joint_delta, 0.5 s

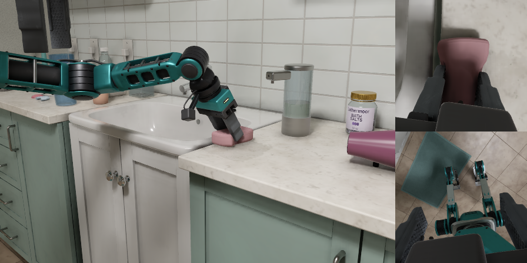R joints 131 14 -91 91 -50 98 -101, 347 0 1126, 0 0 -100, 0 -100 0, 94. L joints 70 41 -59 71 44 -83 60, 643 374 886, 44 28 -86, 60 -80 5, 40. Torso joints 118. Camera 536 -560 1145, 3 96 -26, 100 -3 -1

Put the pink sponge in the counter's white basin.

L519576539506546480411498
